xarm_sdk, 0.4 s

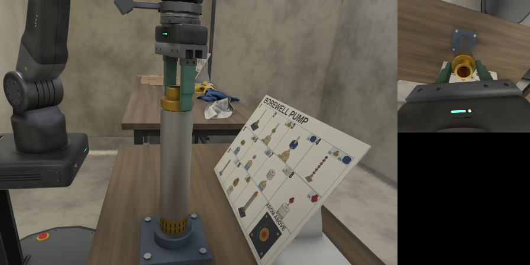R 452 -394 1032, 0 0 -100, -31 95 0, 58. Base. Camera 406 -839 1129, 18 92 -33, 98 -17 6
arm.set_servo_cartesian([451.7, -393.7, 1032.3, -180.0, 0.1, -161.7])
arm.set_gripper_position(448)
base.move(0.0, 0.0, 0.0)

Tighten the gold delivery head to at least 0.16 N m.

arm.set_servo_cartesian([451.2, -393.3, 1031.5, -180.0, 0.0, -210.5])
arm.set_gripper_position(370)
